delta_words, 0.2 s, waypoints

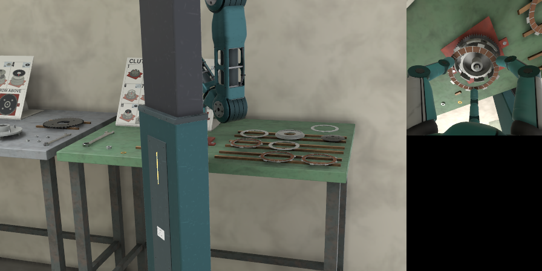R -70 457 1935, 0 100 1, 21 1 -98, 91, tips 0 -51 152, 48 28 153, -48 27 153. Base. Camera 1404, -1 26 96, 100 3 0

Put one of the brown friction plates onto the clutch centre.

R right 7 down 3 near 7 ccw 1 close 15t500511499i483490498m517490498 B500500500
